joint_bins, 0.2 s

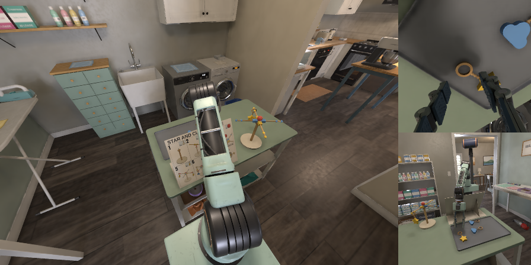R joints 16 62 -14 69 20 30 -6, 684 -299 903, 31 -17 -94, 50 87 1, 53. Torso joints 449. Base. Head -27 44. Camera -7 98 1589, 64 -33 -70, -45 -89 0

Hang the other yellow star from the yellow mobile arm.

123 139 120 117 130 131 144 99 128 128 128 128 128 128
